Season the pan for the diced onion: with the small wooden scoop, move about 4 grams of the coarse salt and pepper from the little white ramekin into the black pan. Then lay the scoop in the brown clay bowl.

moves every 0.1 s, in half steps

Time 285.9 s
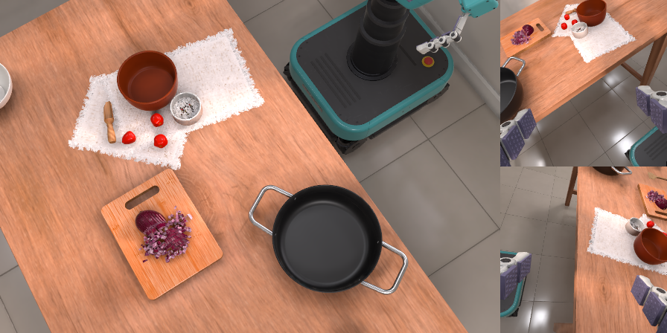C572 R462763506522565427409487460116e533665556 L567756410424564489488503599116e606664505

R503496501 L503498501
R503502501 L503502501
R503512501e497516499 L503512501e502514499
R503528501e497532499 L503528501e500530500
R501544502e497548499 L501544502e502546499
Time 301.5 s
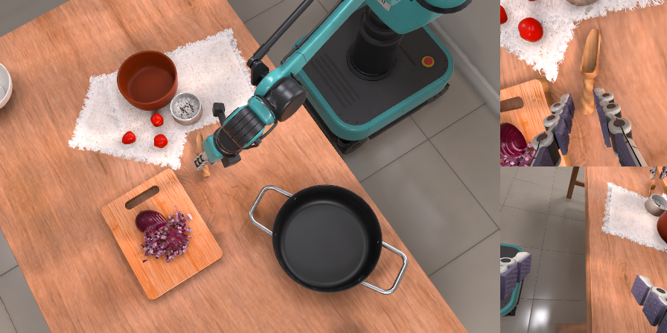C572 R462796506522565428409487460116e533698556 L454817357461592503584534542027e555737428

L506498498478540488500
L504496499482532491500
L504496499486524493500
hold
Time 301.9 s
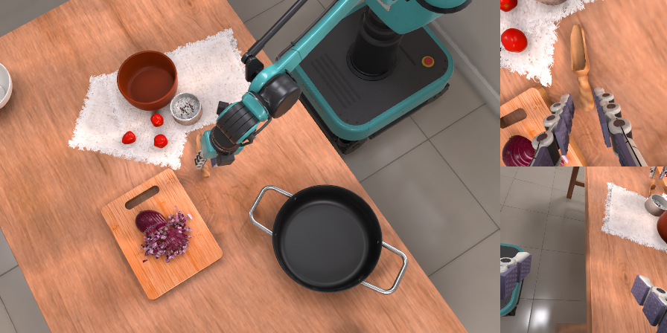C572 R462796506522565428409487460116e533698556 L455817356466594500592533522027e553738428

hold
hold
hold
L501500502
L499506503
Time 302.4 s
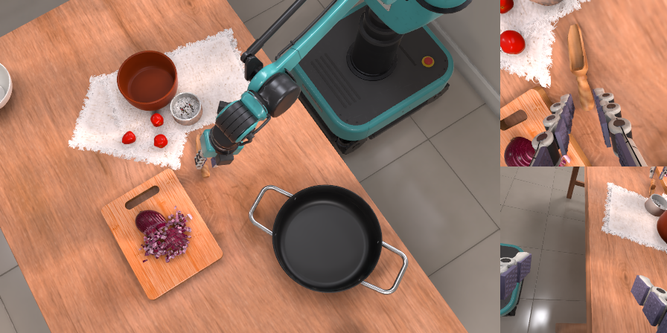C572 R462796506522565427409487460116e533698556 L455817356467594499592533521027e553738429

L497514502500502500500
L494522502
L493528500
L493528500
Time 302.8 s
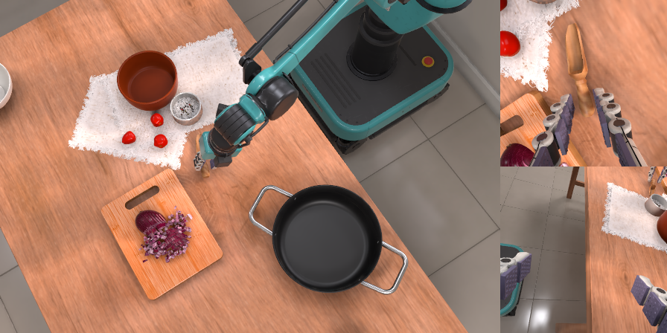C572 R462796506522565428409487460116e533698556 L453822356467594500592533520027e552740428

L494522502
L497516502
hold
hold
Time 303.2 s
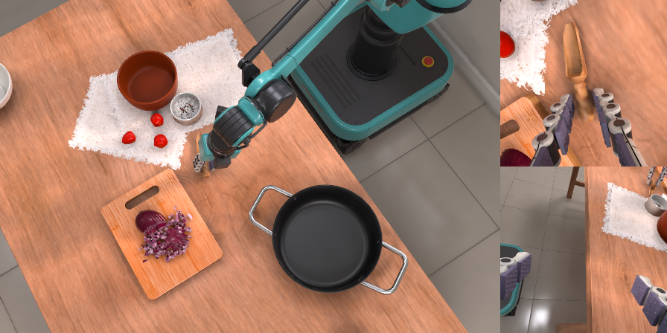C572 R463796506522565427409487460116e533698556 L453824356467594500592533520026e551742428

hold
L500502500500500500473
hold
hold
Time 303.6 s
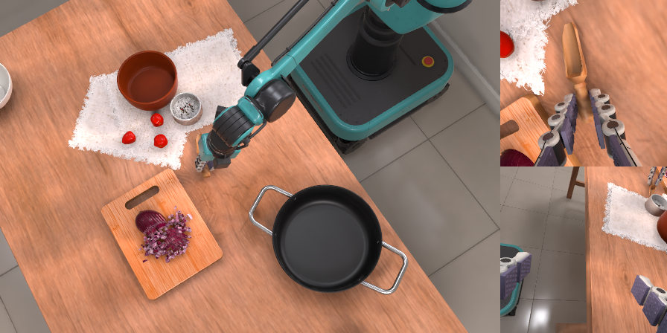C572 R462796506522565427409487460116e533698556 L453824356467594499593532520017e551742428

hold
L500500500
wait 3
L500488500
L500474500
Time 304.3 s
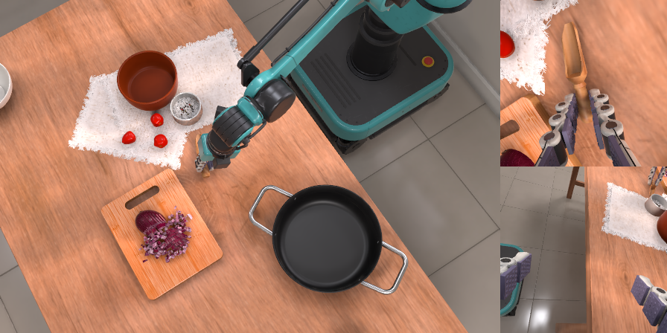C572 R462796506522565428409487460116e533698556 L453824356467594500593532520016e551742428

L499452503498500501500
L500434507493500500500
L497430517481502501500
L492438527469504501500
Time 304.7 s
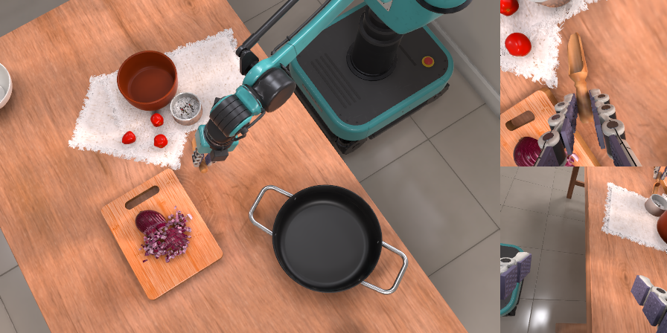C572 R462796506522565428409487460116e533698556 L452816357467594497593533518017e552738430

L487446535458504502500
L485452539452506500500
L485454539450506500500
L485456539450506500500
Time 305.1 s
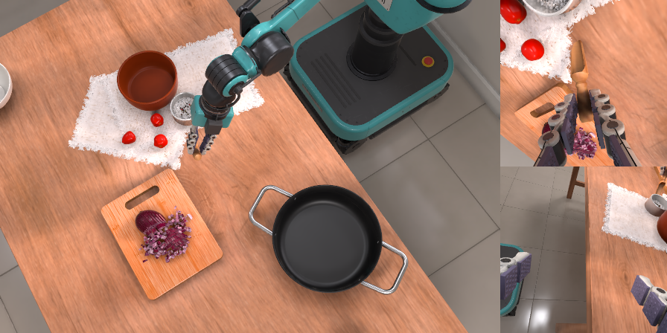C572 R462796506522565427409487460116e533698556 L450808363466591475593536507017e554725441

L485456539450504500500
L484456542450504500500
L484454542450504500500
L484456542450506500500
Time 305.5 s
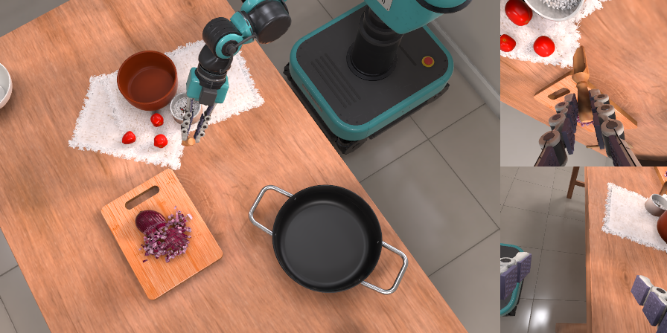C572 R462796506522565428409487460116e533698556 L447801370466579449593536493016e556718451

L486464543451506499500
L487474545456504498500
L489486545463502498500
L493496540470500498500
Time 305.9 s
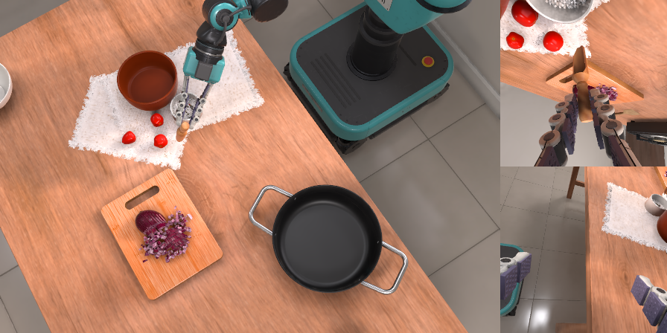C572 R462796507522565428409487460116e533698556 L444797377465565432593532482016e556715458

L496500527482500498500
hold
hold
L503498501
hold
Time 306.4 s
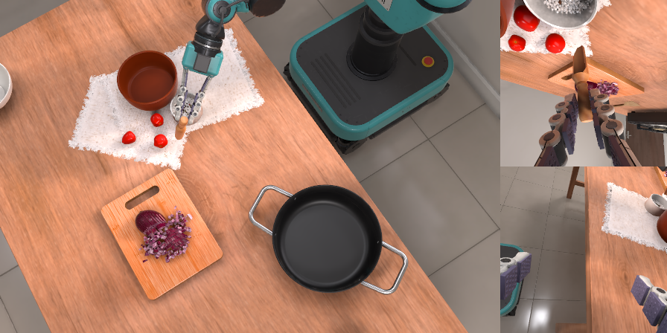C572 R462796507522565427409487460116e533698556 L443798379465561429593530480016e554715460

hold
hold
hold
L504498499
hold
hold
L503496498
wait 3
L504498499503498501500
L507498500507494500500
